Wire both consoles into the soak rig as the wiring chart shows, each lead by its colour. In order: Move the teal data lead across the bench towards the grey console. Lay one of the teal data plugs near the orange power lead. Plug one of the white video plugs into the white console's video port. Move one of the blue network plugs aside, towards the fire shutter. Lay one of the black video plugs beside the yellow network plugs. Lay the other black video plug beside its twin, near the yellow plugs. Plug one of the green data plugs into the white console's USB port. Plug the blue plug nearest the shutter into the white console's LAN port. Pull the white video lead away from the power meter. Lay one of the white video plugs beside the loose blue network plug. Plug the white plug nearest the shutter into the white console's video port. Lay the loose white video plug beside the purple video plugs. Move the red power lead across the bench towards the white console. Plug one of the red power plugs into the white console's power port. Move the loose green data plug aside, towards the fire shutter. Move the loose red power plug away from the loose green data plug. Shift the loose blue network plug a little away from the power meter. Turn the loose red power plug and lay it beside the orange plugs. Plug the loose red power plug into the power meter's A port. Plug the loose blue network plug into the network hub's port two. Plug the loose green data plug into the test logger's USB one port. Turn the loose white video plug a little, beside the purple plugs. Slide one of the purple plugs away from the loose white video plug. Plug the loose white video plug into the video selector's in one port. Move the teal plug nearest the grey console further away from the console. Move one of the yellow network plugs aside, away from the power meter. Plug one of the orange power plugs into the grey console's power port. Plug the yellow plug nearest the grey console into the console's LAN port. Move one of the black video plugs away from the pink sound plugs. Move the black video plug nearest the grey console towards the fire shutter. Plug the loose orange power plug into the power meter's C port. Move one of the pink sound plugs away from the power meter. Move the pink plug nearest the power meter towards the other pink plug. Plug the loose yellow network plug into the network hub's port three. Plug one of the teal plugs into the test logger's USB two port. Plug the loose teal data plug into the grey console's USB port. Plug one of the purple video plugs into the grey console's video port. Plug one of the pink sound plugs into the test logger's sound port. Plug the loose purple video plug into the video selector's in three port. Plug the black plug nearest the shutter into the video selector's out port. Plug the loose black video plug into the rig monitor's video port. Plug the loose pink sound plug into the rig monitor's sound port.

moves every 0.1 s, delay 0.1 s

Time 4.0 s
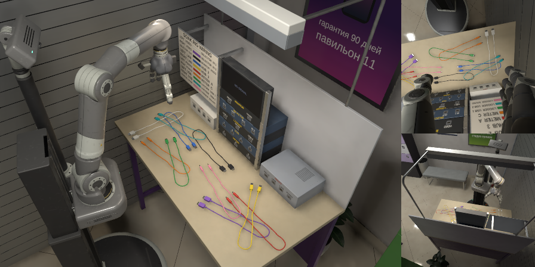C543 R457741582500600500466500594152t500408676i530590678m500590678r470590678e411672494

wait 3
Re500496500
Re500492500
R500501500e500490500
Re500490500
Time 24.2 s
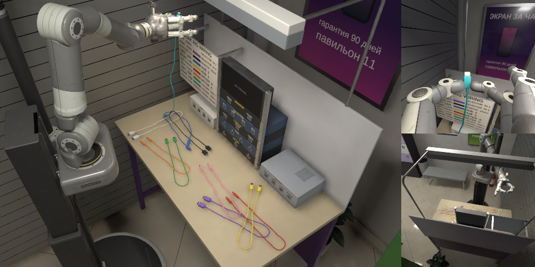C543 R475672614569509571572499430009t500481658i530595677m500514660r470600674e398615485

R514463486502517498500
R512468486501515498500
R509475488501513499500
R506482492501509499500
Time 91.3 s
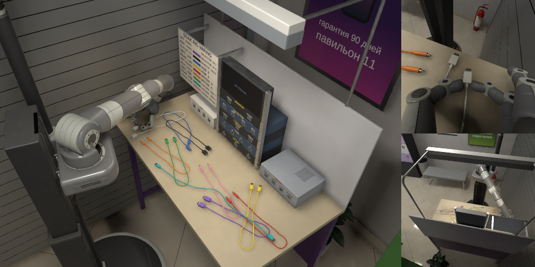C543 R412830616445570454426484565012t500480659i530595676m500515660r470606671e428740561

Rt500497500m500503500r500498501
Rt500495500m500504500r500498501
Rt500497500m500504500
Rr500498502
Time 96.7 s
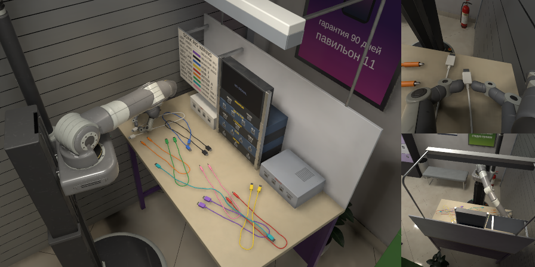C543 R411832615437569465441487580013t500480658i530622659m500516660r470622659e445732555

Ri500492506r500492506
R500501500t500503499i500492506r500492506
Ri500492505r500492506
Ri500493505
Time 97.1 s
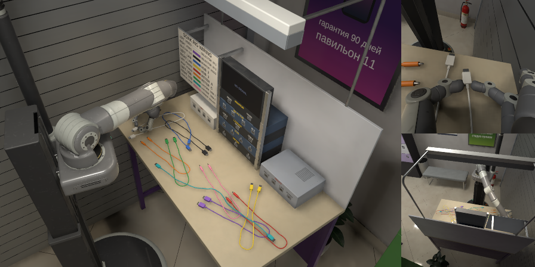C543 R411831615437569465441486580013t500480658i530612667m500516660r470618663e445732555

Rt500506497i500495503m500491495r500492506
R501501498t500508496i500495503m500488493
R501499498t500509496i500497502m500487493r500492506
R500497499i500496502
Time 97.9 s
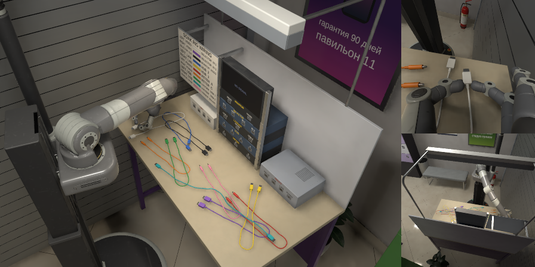C543 R412826615436569466442486580012t500480658i530600674m500516661r470608670e448727554

R508478500500517500500i500496502m500489495r500498501
R509483500500518500500t500506497i500497501m500491495r500496502
R509487500500519500500m500489494
R508489500500519500500t500507496m500488493e527487470
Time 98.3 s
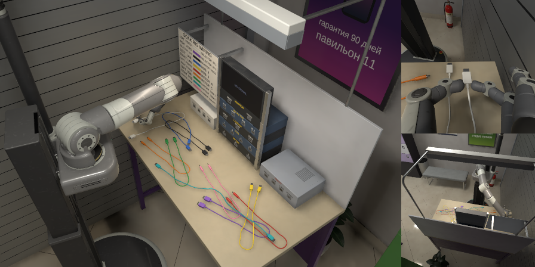C543 R415816615431570482462486592012t500480658i530596676m500516661r470603673e461716544

R509489501500519500500t500508496m500487493r500497501e525489470
R509490501500519500500m500486492r500497501
R510491501500519500500r500497501
R510491500500518500500r500496501
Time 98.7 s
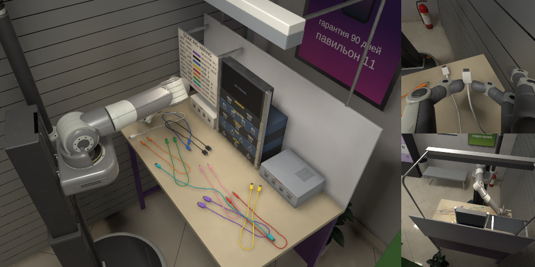C543 R419812616429570502490487599012t500480658i530595676m500516661r470598675e472710531

R511492500500518500500
R512492501500519499500
R512493501500518499500t500506497m500490495
R512493502501518500500t500507497m500489494
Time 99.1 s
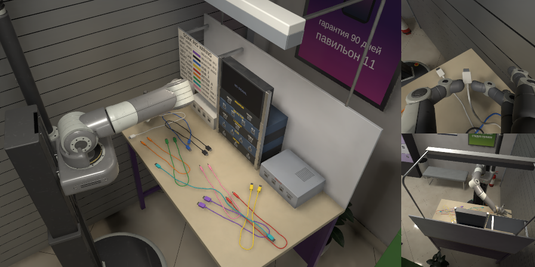C543 R423808617433571522518488597012t500480658i530595676m500516661r470594676e478704520

R513493502501519500500t500506497m500490494
R514493502500519500500t500507497m500489494
R514494502500518500500t500508496m500487493
R514495503500518500500m500486492
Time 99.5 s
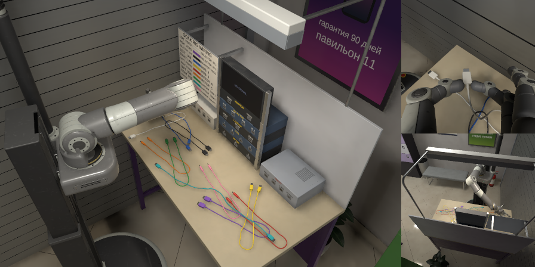C543 R430805619442571540545487588012t500480658i530595676m500516661r470594676e481698512

R515495503500518500500
R516495502500518500500
R517496503501519499500
R516496504501519499500
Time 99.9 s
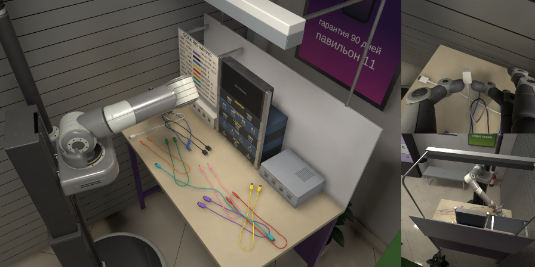C543 R437803620455571554568488572012t500480658i530595676m500516661r470594676e482691507

R516496504500518500500
R516496503500518500500
R515497503500518500500
R516497503500519499500
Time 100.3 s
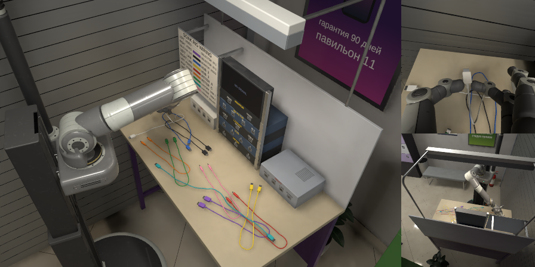C543 R444801622473571565586488550012t500480658i530595676m500516661r470594676e480684507

R515497504500519499500
R513497503500518499500
R513497503500518499500
R513497503500519500500
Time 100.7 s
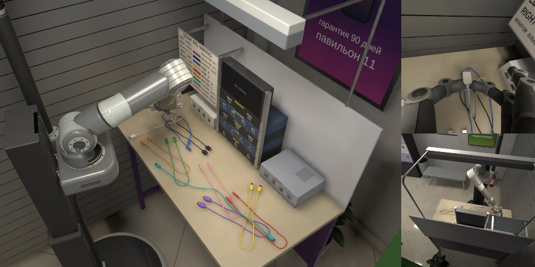C543 R452800624492571570596487524012t500480658i530595676m500516661r470594676e475677512

R513498503500519500500
R512498503500518499500
R511498503500518499500
R511498503500519500500
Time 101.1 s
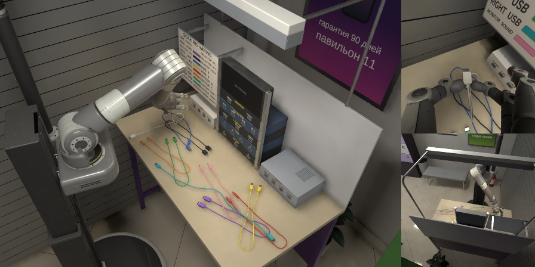C543 R458799625512571569599488496012t500480658i530595676m500516661r470594676e470672519

R511498503500519500500
R511499503500519499500
R510499503500519499500
R508499503500518500500
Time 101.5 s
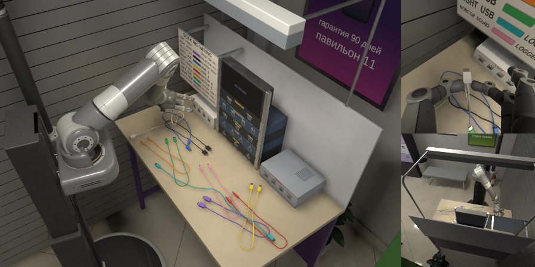C543 R464798626531571563594488467012t500480658i530595676m500516661r470594676e464670527

R508499503500518500500
R509499503499519499500
R508499503499519499500
R507499503500519500500
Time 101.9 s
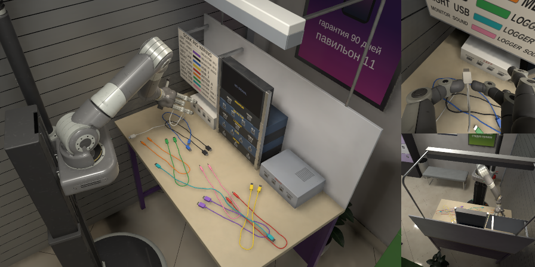C543 R469798626548571552581488442012t500480658i530595676m500516661r470594676e457670535

R508500502500519500500
R509500502500518500500
R511501502500518500500
R516502501500518499500
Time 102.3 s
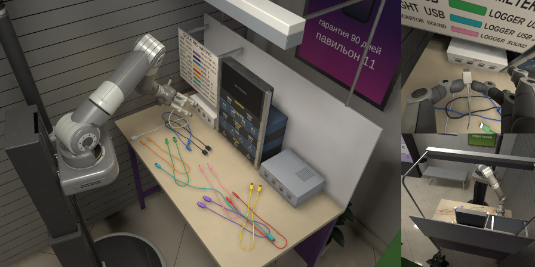C543 R473797627560571537561489422012t500480658i530595676m500516661r470594676e450671542

R522508492500514499500
R528517480
R527525468t500507496m500488493
R517530462m500489494e519512489
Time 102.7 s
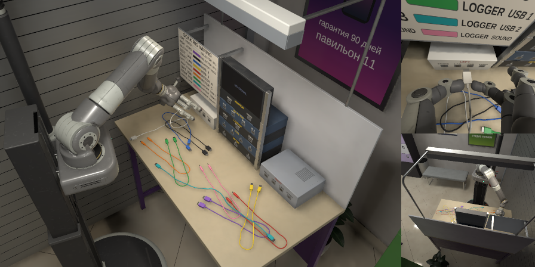C543 R482802623567570524545488411012t500480658i530595676m500516661r470594676e450676545

R511534466t500506497m500490495
R514535475t500504498m500493496
R519528489
R521518502r500501500
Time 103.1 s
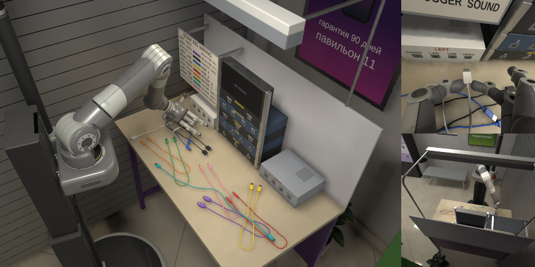C543 R489816608567570525545488412012t500480658i530595676m500516661r470594676e457683542

R515509506t500505497m500492495
R506503503m500490495
Rm500491495r500499501
Rt500504498m500493496
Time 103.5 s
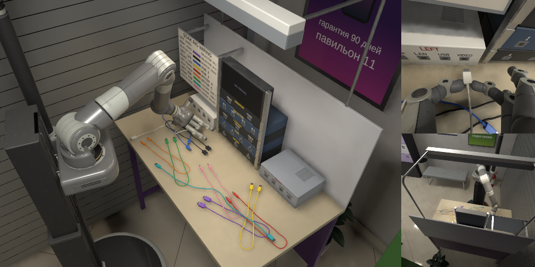C543 R496821610567570525545488412012t500480658i530595676m500516661r470595676e459688542

hold
R502501503500501500500
R505502506500502499500r500501499
R508503508500503499500
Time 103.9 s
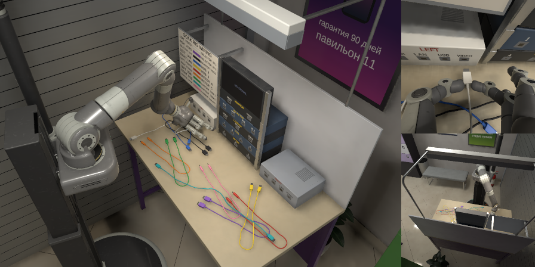C543 R496821610567570524545488411012t500480658i530595676m500516661r470594677e459688542

R509504508499504499500
R506502506
R502500503
hold
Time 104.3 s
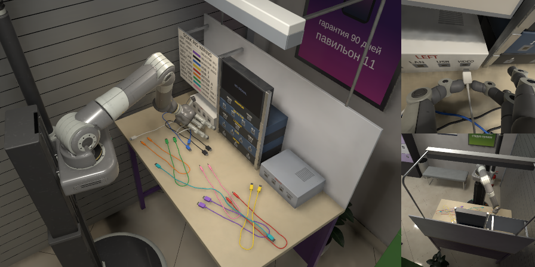C543 R500823613569570521541487410012t500480658i530595676m500516661r470595676e458692545

hold
R500500500
R502500502
R504500503500500499500
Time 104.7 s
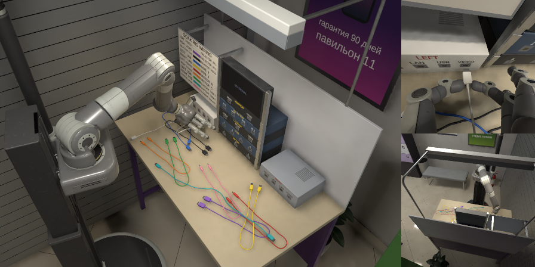C543 R500823613569570521541487410012t500480658i530595676m500516661r470595676e458692545

R504500503
R504500502
R504499502
R503499501
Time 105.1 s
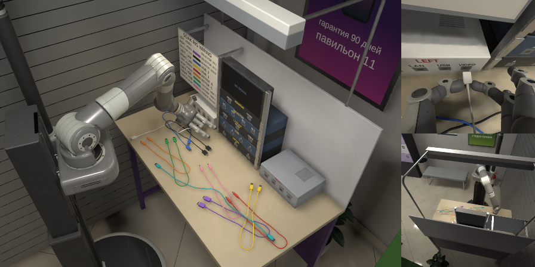C543 R501823615569569521541486410012t500480658i530595676m500516661r470595676e458693545

R502500501
hold
Rt500505498m500491495r500499501
Rt500506497m500489494
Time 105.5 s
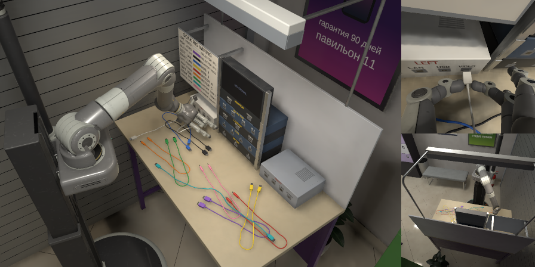C543 R502823615569569521541486410012t500480658i530595676m500516661r470595676e458693545

R501500500501500499500t500508496i500501500m500487492r500500501
R501500500504500494500t500511494m500482489r500501500
R501501499508500488500t500510495m500483490r500499500
R500502499509500486500t500509495i500499501m500484491r500499500e494518509
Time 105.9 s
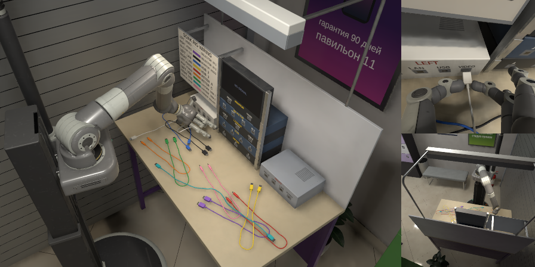C543 R502823615573564524540488409012t500480658i530596676m500516661r470596676e457694546

R500502500509500486500t500507496i500498501m500487492r500499500
R501501500509500485500t500509495m500485491
R501501500509500486500t500510495i500499500m500483490
R503501501506500491500t500511494m500481489
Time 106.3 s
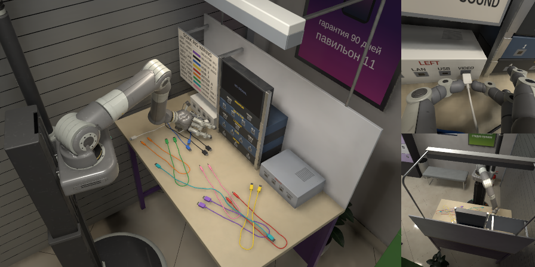C543 R502823615585543531538492408012t500480658i530594677m500516661r470594677e454703550

R504501502t500512494m500480488
R506499503
R507500503
R508500503
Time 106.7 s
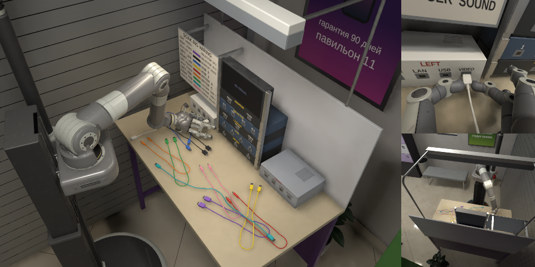C543 R503823616587537533538494408012t500480658i530594677m500516660r470594677e452707552

R509500504
R510500504
R509501504
hold
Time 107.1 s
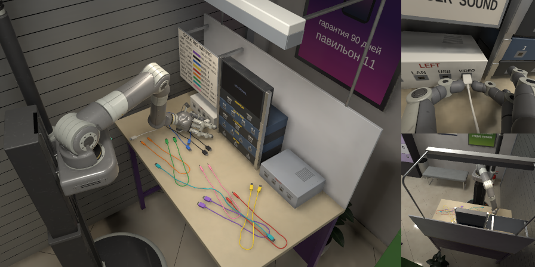C543 R504823616587537533538494408013t500481658i530594677m500516660r470594677e452708552

hold
R505500503t500509496m500484492
R503500502t500503499m500494498
R501500500t500499500m500501500
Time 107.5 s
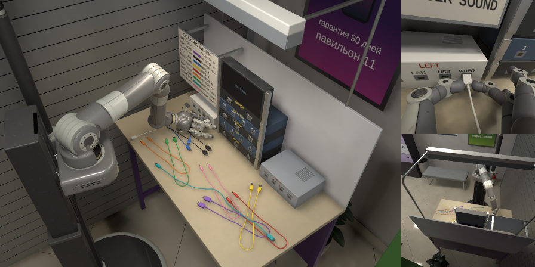C543 R504823616587537533538493408013t500481658i530594677m500517660r470594677e452708552

R498500499t500497500m500502500
R496498497t500496500m500503500
R493494495t500497500i500506497m500504500r500506497
R489486492i500516491r500516491
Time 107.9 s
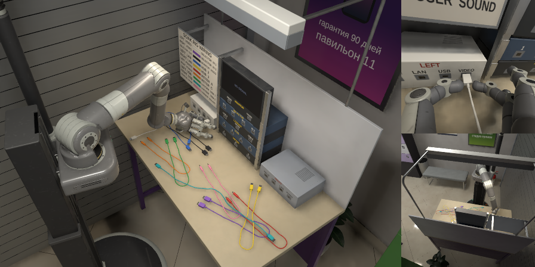C543 R503822615587537533538493408017t500478658i530594676m500519660r470594676e452707552

R486479490499499501500i500517491m500501500r500520488
R485478487497496504500i500516490r500519488
R486481485495492508500i500514490r500515489
R489487484494489511500i500512491
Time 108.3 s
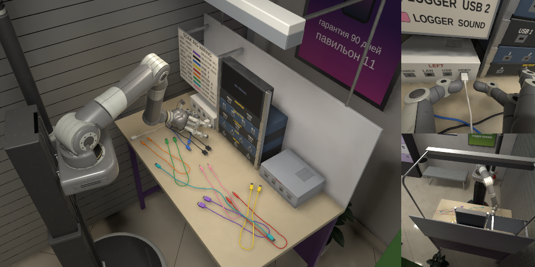C543 R496814611584542536542492410020t500477657i530613666m500521660r470616664e452696550

R491493485493488512500i500509493r500506495
R492498486492488511500
R493500487491488510500
R494500488490487511500
